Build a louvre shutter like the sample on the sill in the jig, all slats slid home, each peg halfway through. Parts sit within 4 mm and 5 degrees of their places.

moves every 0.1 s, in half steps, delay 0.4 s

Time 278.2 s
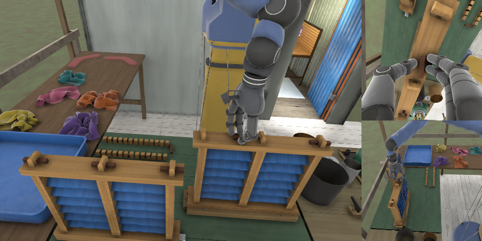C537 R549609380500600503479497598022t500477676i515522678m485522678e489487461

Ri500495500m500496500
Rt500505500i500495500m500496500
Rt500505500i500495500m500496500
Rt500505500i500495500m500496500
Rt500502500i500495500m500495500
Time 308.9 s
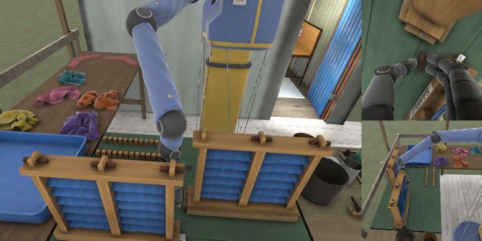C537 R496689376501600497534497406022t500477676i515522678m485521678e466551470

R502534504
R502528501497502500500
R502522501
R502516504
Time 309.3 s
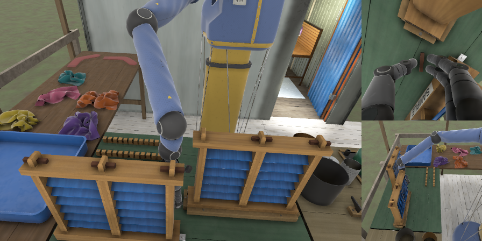C537 R496692376501600497534497406022t500477676i515522678m485521678e467552470

R503506503
hold
Rt500503501i500495500m500495500
hold
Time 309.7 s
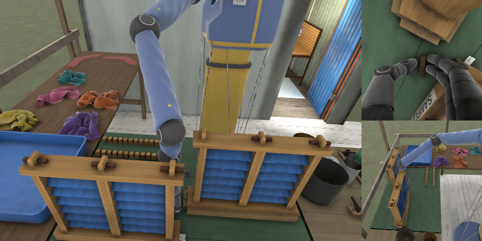C537 R495698376501600496533496406022t500477676i515522678m485521678e469557470

Ri500495500m500495500
Rt500504500i500495500m500495500
Rt500505500i500495500m500495500
Ri500495500m500495500
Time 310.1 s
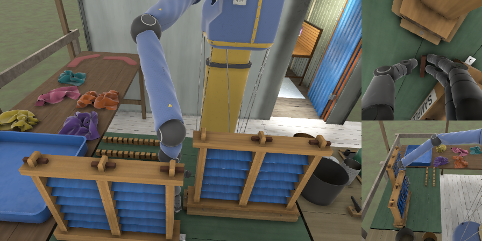C537 R495698376501600497533497406019t500478676i515520678m485520678e470557470

Rt500505500i500494500m500495500
Rt500506500i500494500m500495500
Rt500501500i500498500m500498500
Rt500509496i500495497m500494497
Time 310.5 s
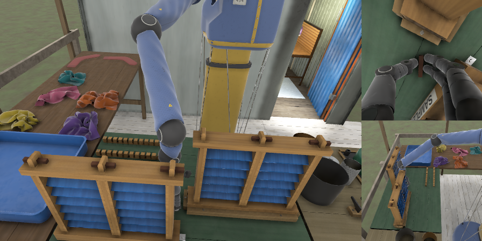C537 R495698376501600497533497406012t500479677i515514678m485514678e470557470

Rt500517492i500488494m500488494
Rt500524489i500484492m500484492
R504500501497500500500
R504488501
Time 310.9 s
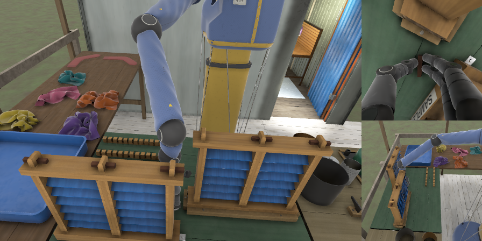C537 R495698376501600497533497406009t500479677i515511679m485511679e470557470

R503466503e489480498
R502442507498498499500
R503422521498492499500
R503408539500484500500
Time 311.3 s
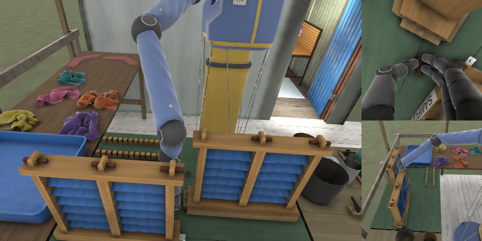C537 R495698376500600497533497406006t500481676i515509677m485509677e470557470

R504406559503474500500
R507414572504466498500e443440530
R506422579504462498500e442440537
R507424580504462498500e445446539
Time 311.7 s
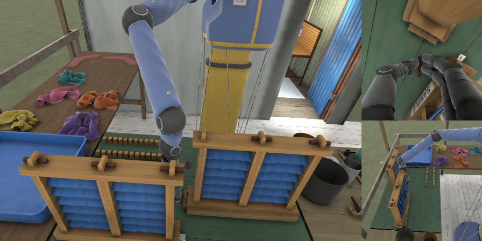C537 R496686379501600495537496407006t500481676i515509678m485509677e462549472

R507426577504462498500e452450538
R508428573504460498500
R508430567506460500500
R508434558506462500500
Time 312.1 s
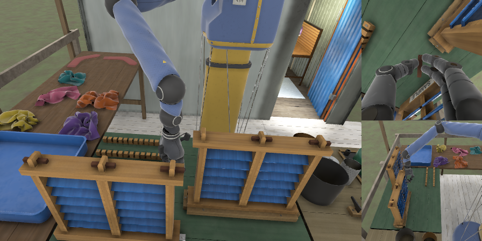C537 R496667394502600496559496419006t500481676i515509678m485509677e447535480

R508436546506462500500
R507440538506462500500
R506444529506462500500e495462506
R509448521506460500500
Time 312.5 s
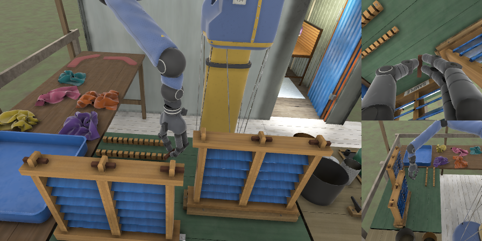C537 R497652409503600498580496440006t500481676i515509678m485509677e436524489

R509450511504460501500
R509454502504462501500
R507464498503470500500
hold
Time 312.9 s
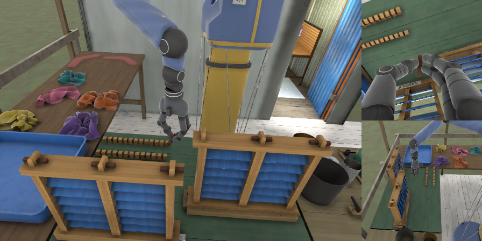C537 R498640417504600501593497465006t500481676i515509678m485509677e432516493

R502494501
R502496501502500501500
hold
hold
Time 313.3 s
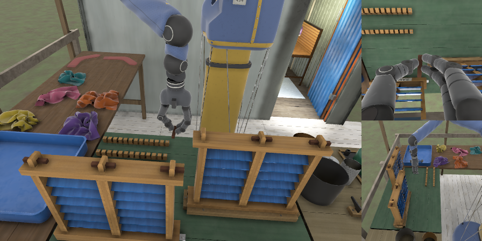C537 R500632417503600504599497488006t500481676i515509678m485509677e433510492

hold
R504482495500484500500
R506466490502468501500e517474486
R509458487502462501500e528450480
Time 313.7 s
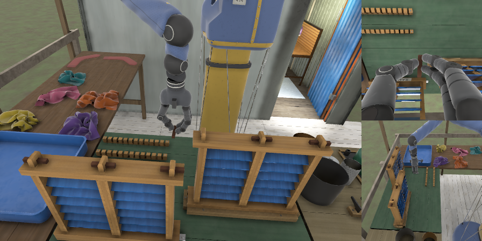C537 R500632417503600504599498489006t500481676i515509678m485509677e434509491

R510458485502462501500e530444481
R510456485502462501500e530456481
R509460487504462501500e526470483
R508460488504462501500e526474483
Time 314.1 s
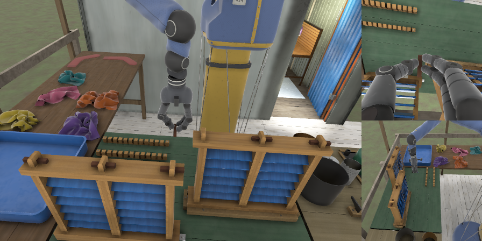C537 R500628415502600505600498504006t500481676i515509678m485509677e435506490

R506460487502462501500e523476486
R509460487502462501500e526472485
R509458487502462501500
R510460485503462503500
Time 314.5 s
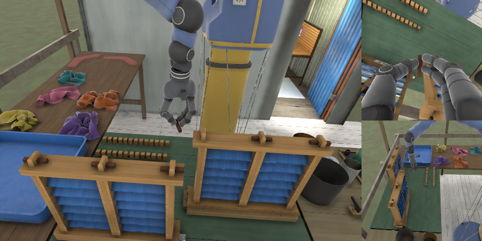C537 R502619412499600507595498533006t500481676i515509678m485509677e441496487

R510464485503464503500
R507466482502464501500
R506468481502462501500
R506472478502462501500
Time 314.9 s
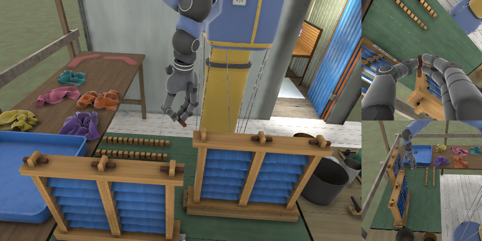C537 R503611409497600508581498558006t500481676i515509678m485509677e446489485

R505474476500462503500
R505478473500462503500
R505482473502462501500e535482480
R503484469500462503500
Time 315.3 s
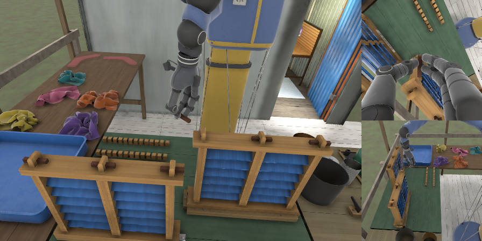C537 R504605404493599508561498579006t500481676i515509678m485509677e452483482

R502486467500462503500
R502490467500462503500
R502492464500462503500
R500492463500462503500
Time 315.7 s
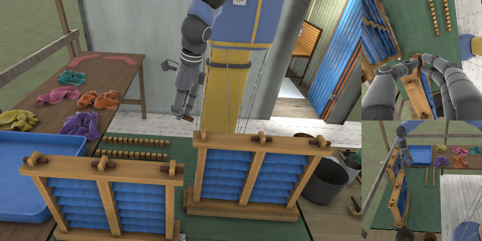C537 R504601398490599507536497593006t500481676i515509678m485509677e458479479

R502496464499464502500
R508504470499468502500e521518481
R510514477499474502500
R513526488499484502500
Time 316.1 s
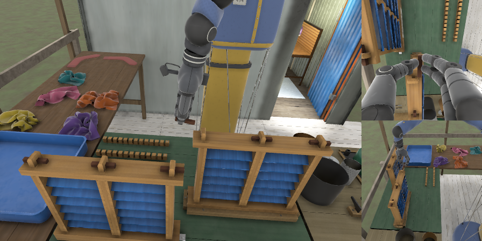C537 R504600389487599504508497600006t500481676i515509678m485509677e465476475

R517530493
R514520499499498502500
hold
hold
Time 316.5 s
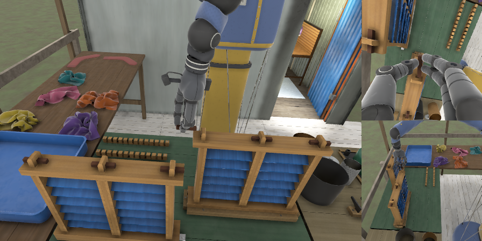C537 R505602383486599501486497599006t500481676i515509678m485509677e470477472

hold
hold
hold
R507504504500500497500
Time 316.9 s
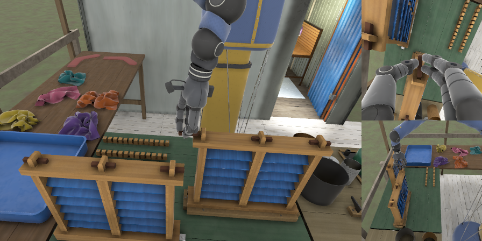C537 R507606382485599501484497599006t500481676i515509678m485509677e472480470

R510510506500502497500t500521492
R510506506
R510500504
R510498501
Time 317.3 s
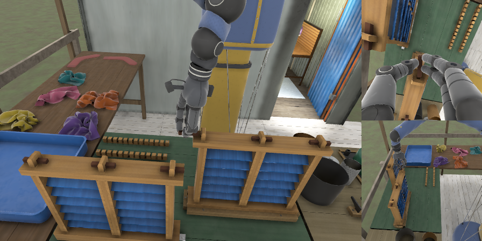C537 R507606382485599501484497599006t500481676i515509678m485509677e472480470

R508498499
R507498501501502498500
R506498502501506498500
R505498507500512497500
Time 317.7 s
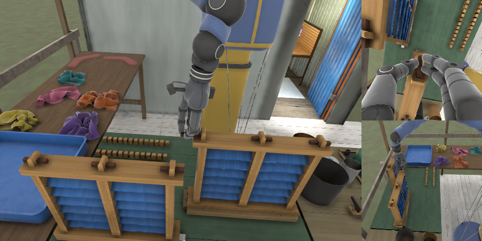C537 R509608382486599501485497599006t500481676i515510678m485510677e471481470

R505498510500518497500
R506498511500520494500
R511498509501520493500
R511500509499516492500
